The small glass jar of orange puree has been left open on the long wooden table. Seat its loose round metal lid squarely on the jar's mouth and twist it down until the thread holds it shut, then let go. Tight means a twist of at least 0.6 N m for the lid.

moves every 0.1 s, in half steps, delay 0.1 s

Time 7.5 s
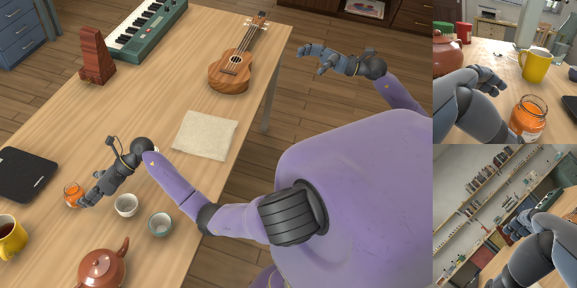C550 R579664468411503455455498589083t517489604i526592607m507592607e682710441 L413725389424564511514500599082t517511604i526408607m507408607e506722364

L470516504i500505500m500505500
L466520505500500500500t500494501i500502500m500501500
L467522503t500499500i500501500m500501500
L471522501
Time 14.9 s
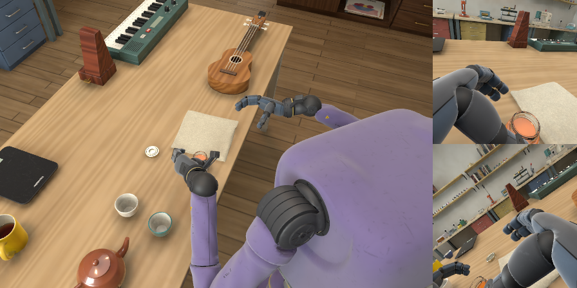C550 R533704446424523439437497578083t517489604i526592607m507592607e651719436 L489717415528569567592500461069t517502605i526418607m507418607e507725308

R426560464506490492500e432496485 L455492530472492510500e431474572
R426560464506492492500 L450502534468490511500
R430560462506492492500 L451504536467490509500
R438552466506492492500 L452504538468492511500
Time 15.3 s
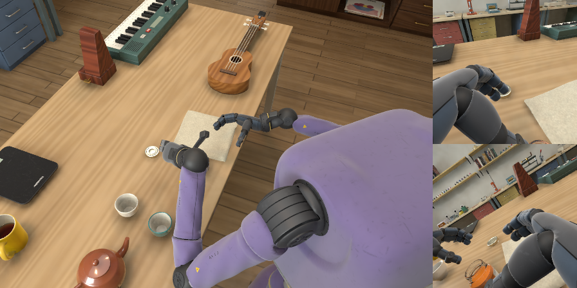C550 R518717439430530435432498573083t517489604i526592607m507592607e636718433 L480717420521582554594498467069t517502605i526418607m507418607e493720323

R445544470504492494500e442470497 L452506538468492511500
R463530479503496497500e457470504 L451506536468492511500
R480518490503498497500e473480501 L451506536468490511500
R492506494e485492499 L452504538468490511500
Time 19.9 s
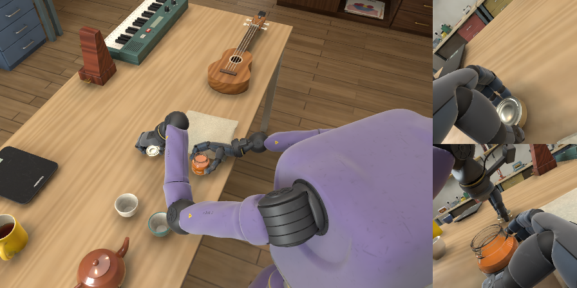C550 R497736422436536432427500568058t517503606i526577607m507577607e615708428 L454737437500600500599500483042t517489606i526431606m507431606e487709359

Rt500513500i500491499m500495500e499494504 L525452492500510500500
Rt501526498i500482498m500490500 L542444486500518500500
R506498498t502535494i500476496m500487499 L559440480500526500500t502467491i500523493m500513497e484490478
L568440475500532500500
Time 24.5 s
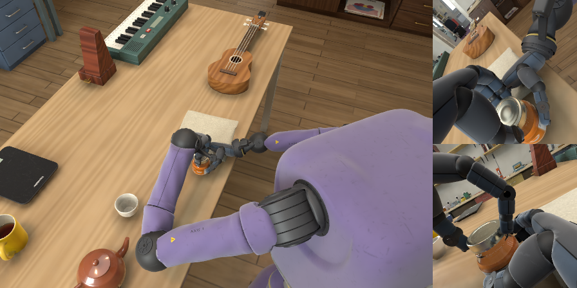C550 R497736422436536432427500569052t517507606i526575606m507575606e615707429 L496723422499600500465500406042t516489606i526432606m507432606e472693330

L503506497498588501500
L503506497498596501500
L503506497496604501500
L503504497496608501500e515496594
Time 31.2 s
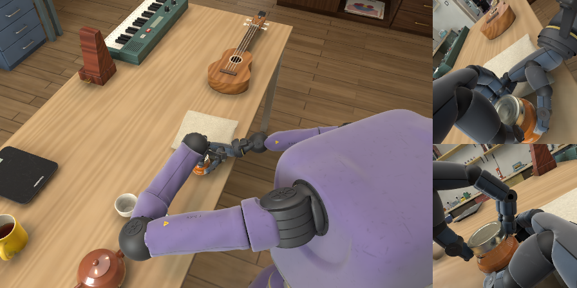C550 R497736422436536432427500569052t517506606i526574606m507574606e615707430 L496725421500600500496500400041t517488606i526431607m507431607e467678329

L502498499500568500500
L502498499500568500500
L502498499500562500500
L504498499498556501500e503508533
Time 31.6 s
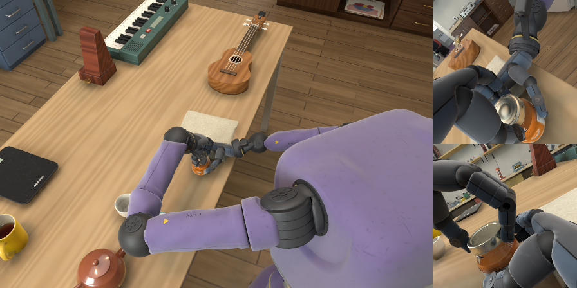C550 R497736422436536432427500569052t517506606i526574606m507574606e615707430 L496725422500600500453500412041t519488606i526431607m507431607e467678331

L506498498499554503500
L504498499501550502500t496467490i500524492
L504498499500534500500
R505496496 Lt492467490
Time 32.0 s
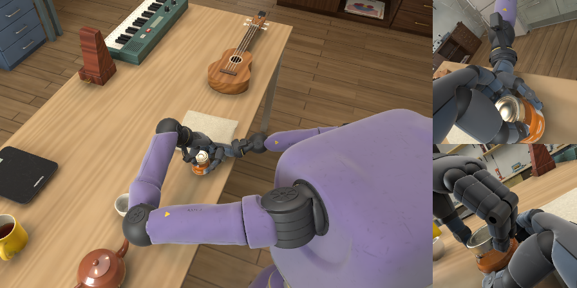C550 R497736423435536433428500569052t518506606i526573606m507573606e615707429 L496725422500600500419500441040t525488605i526432607m507432607e467680338

Rt498535493
Lt490467490
L502498499
hold
L502498499500512500500t489467490
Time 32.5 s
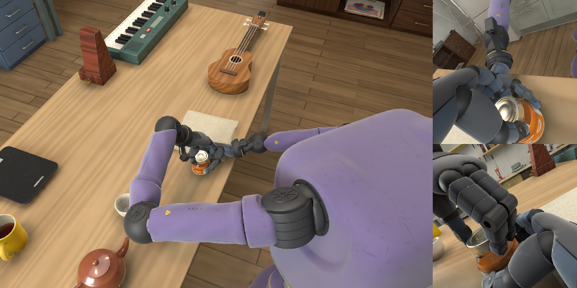C550 R497736423435536433428500569052t518506606i526573606m507573606e614707429 L496725422500600500416500445040t525488605i526432606m507432606e467680339

L502498499501532502500
Rt497536492m501489499 L502498499501538502500t487467490m501513497
L502498499500524500500
hold
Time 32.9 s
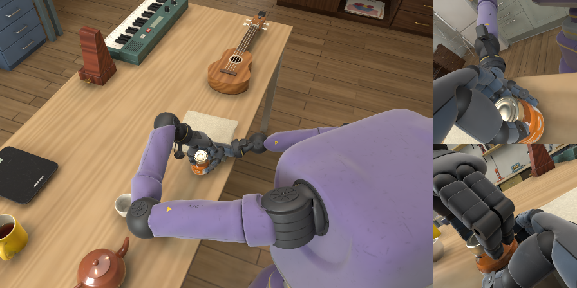C550 R496736423435536433428500570052t519506606i526573606m507573606e614707429 L496725422500600500408500461040t525488605i526432606m507432606e468681343

Lt485467490m501513497
hold
L504498499500508500500t484467489m501513497
L502498499498518501500
Rt496536492m501489499 L503498501498520501500t483466489m501513497
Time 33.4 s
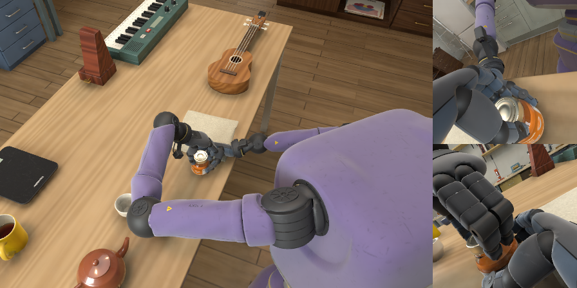C550 R496736423435536433428500570052t518506606i526573606m507573606e614707429 L496725421500600500407500462040t525488605i526432606m507432606e468681343

hold
L504498499t482466489i501523492m501513497
Li501523492m501513497
Li501523492m501513497
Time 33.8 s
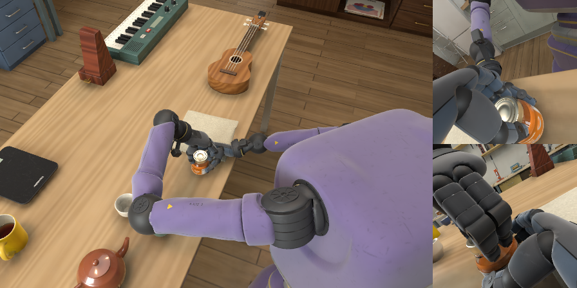C550 R496736423434536433429500570051t518506606i526573606m507573606e614707429 L496725421500600500405500469040t524488605i526432606m507432606e469681345

Rt496520498i500488498m500494500 L504498499500502500500i501523492m502513497
R508494493t500502500i500499500m500499500 L504498499502490499500i501523492m502513497
R508492493t500498500i500502500m500502500 L503498501502482499500i501523492m502513497
Rt500496500i500503500m500503500 L503498501500482500500t487466489m502513497
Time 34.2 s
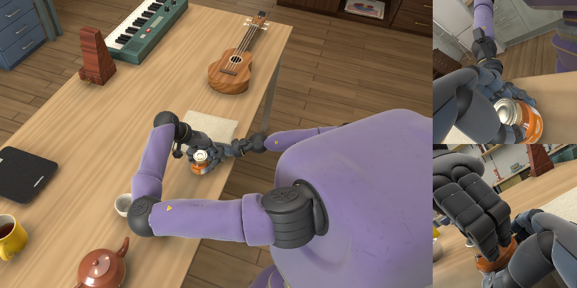C550 R497736423435536433429500570054t518505606i526575606m507575606e614707430 L496725421500600500407500462042t516489606i526432606m507432606e468681344

Rt500490499i500507500m500507500 L503498501500484500500m502513497
Rt499484498i500517500m500513501 L503498501502486499500t497465490m502513497
R505490490t499488499i500517500m500510501e499496504 L502498499500490500500t502466491m501513497
R511488501t499494499i500513499e505490515 L502498499500494500500t507466492m501513497
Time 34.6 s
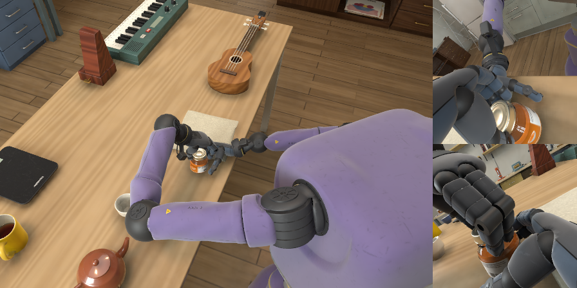C550 R497736422436536432427500569080t518492605i526588606m507588606e615707430 L496725422500600500413500451042t502489603i526432606m507432606e468681341

R517486513t499500500i500502500e514490523 Lt509472495i500520494m501511497
R527482523i500498500e523490530 L502490499t510479498i500515496m501508498e499492504
R536476532 L499482498t511483500i500511498m501506499
R545466540i500498500 L496470499501498502500t508480499i500512498m501506499
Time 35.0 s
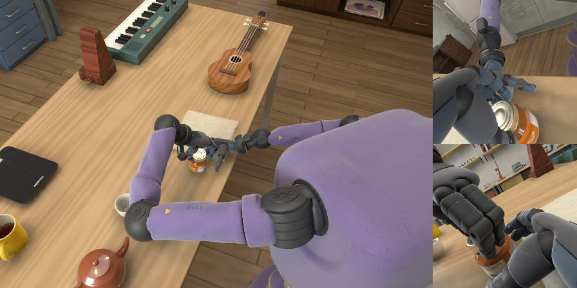C550 R501734427436536432427500569083t517490605i526592606m507592606e618704435 L496724422500600500414500450043t508491605i526432606m507432606e468680340

R550460542e548488541 L487462498501494502500t504482498i500511498
R552454548e551488538 L475456496500490500500t501480497i500512497
R551454546e550484536 L464458493500484500500t500477496i500515496m500508498
R545456540 L451468491500478500500t501474495i500517495m500510498
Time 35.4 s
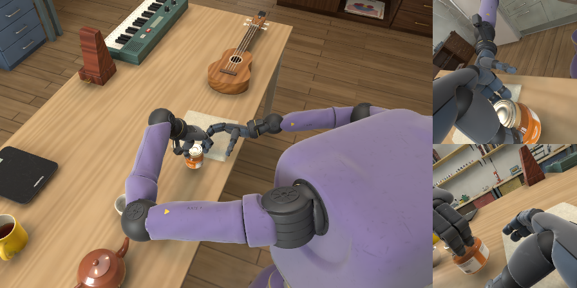C550 R511726438436536432427500569083t517491605i526591606m507591606e628700445 L491716421500600500417500445043t514490605i526431607m507431607e467677339

R536464532 L441476488500472500500t502471493i500520494m500511497
R526474521 L436484486500468500500t502468492i500522493m500512497
R516484509 L433490483500466500500t503465490i500524492m500513497
R507490502 L430492481501464502500
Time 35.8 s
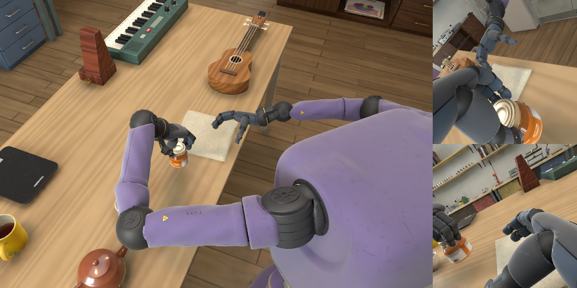C550 R518720444436536432427500569083t517491605i526590606m507590606e636697450 L477712419500600500431500428042t515490605i526432607m507432607e466673333

L431492483501464502500
L432490485500464500500
L431490483500464500500
L431490483501464502500
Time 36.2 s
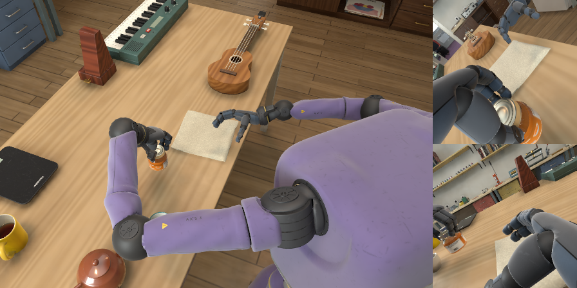C550 R518719444436536432427500569083t517491605i526590606m507590606e637696451 L461711415500600500453500411042t516489606i526432607m507432607e466670326

L432492481501464502500
L436494479501464502500
L437496477501466502500
L439496476500464500500
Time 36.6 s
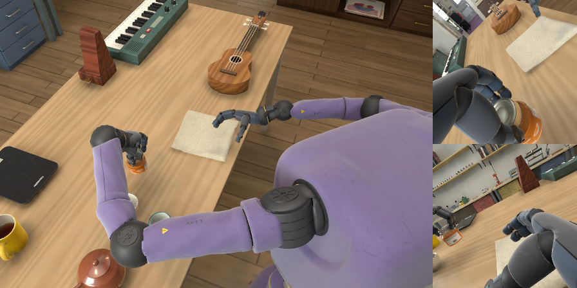C550 R518719444436536432427500569083t517491605i526590606m507590606e637697451 L448711412500600500476500403042t516489606i526432607m507432607e466668321

L440498474500464500500
L444500471501464502500
L444502471501464502500
L442502471501464502500
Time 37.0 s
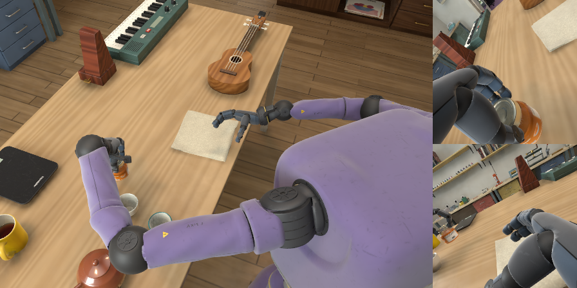C550 R518719444436536432427500569083t517491605i526590606m507590606e637697451 L432712405500600500507500400042t516489606i526432607m507432607e466667318

L444502471500466500500
L444500471500466500500
L444500471501464502500
L444502471501464502500
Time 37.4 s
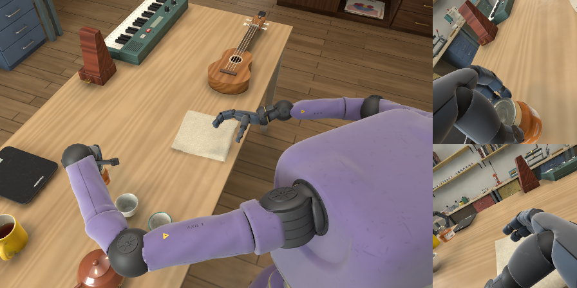C550 R518719444436536432427500569083t517491605i526590606m507590606e637697451 L419713399500600500534500406042t516489606i526432607m507432607e467666316

L446504472500466500500
L454510476501468502500
L461516479501468502500
L471524482500472500500e498506513
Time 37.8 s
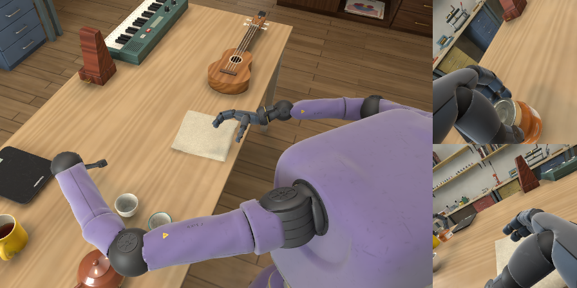C550 R518719444436536432427500569083t517491605i526590606m507590606e637697451 L407716393500600500557500418042t516489606i526432607m507432607e467666317

L479528488498476501500e496506518
L487526492499482503500
L494524494501488502500
L498518494500492500500
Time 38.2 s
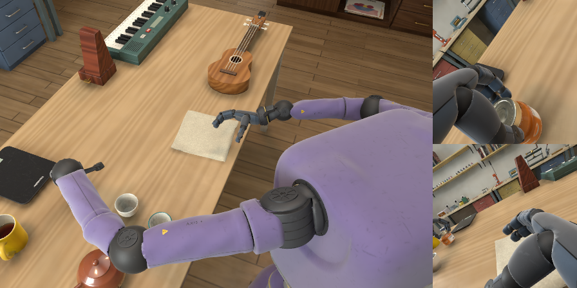C550 R518719444436536432427500569083t517491605i526590606m507590606e637697451 L402723391500600500570500428042t517489606i526432607m507432607e466668318

L501510497
L502504499
L501504497
hold
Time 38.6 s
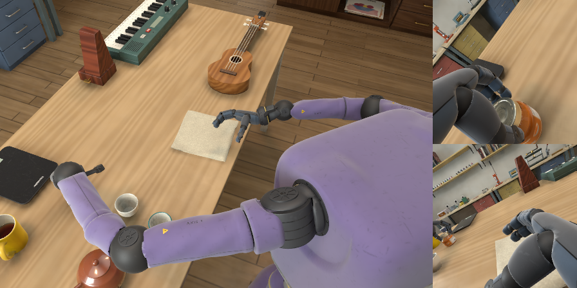C550 R518719444436536432427500569083t517491605i526590606m507590606e637696451 L402725391500600500572500430042t517489606i526432607m507432607e466669319

hold
L504500499t501472494i500519495m500511498
Lt500489499i500507499m500504500
R504496499 Lt500501500i500499500m500499500
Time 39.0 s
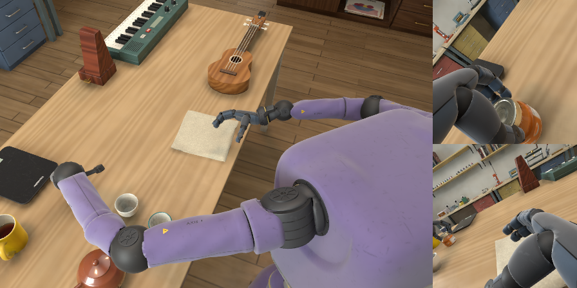C550 R518719444436536432427500569083t517491605i526590606m507590606e637697451 L401725391500600500572500430042t518489606i526432606m507432607e466669319

Lt499503500i500497500m500497500
Lt499504500i500495500m500495500
R503496497 L504498499t499514499i500486500m500484500
L504490499t499517499i500485500m500482500
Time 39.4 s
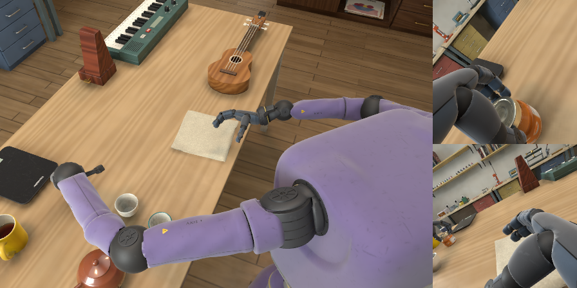C550 R518719444436536432427500569083t517491605i526590606m507590606e637697451 L401725391500600500572500430051t517494606i526427607m507427607e466669319

L504482499t500511500m500488500
L504470499501500502500m500495500
L508462497501500504500m500499500
L516454492505500509500
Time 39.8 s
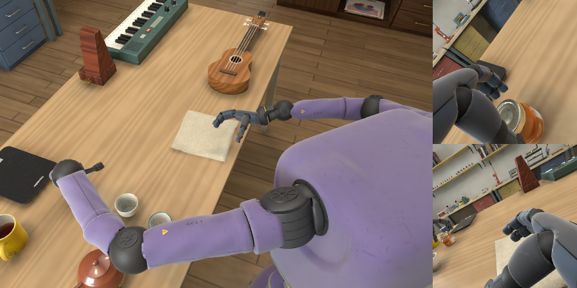C550 R518719444436536432427500569083t517491605i526590606m507590606e637697451 L402721391499600500572501430078t517508605i526413607m507413607e466668318

L524448490507500515500t500499500
L533446485509500520500
L542448481511500526500
L547450482512500528500
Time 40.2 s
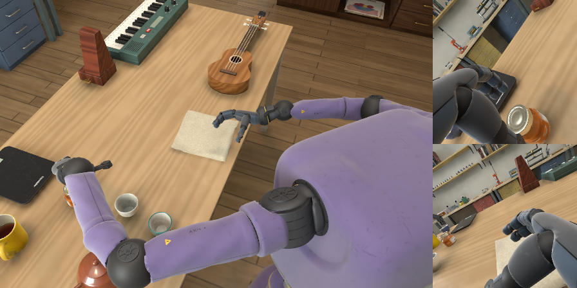C550 R518719444436536432427500569083t517491605i526590606m507590606e637697451 L407711388486599505571514431077t517506605i526413607m507413607e468661309

L549452481512500528500
L544458485511500526500
L536464488509502520500
L525472492507502515500
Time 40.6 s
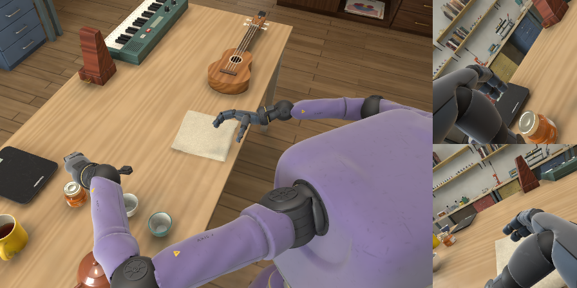C550 R518719444436536432427500569083t517491605i526590606m507590606e637697451 L416701385466593513566534433077t517506605i526413607m507413607e474652296

L516482492505500509500
hold
hold
hold
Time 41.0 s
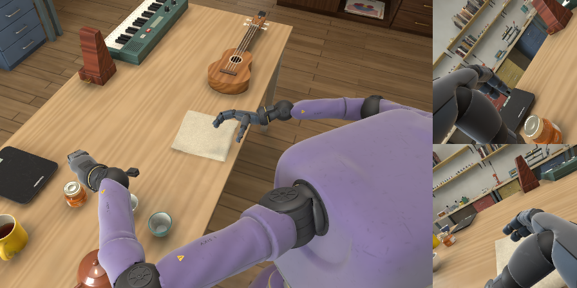C550 R518719444436536432427500569083t517491605i526590606m507590606e637697451 L418698384461591516564539433077t517506605i526413607m507413607e476650293

hold
L504496499
hold
hold
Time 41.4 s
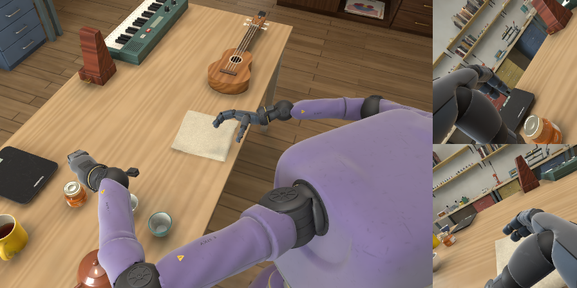C550 R518719444436536432427500569083t517491605i526590606m507590606e637697451 L418698384461591516564539433077t517506605i526413607m507413607e476650293

hold
hold
hold
hold
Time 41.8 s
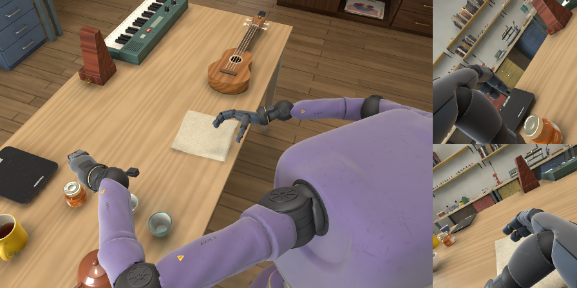C550 R518719444436536432427500569083t517491605i526590606m507590606e637697451 L418698384461591516564539433077t517506605i526413607m507413607e476650293

done
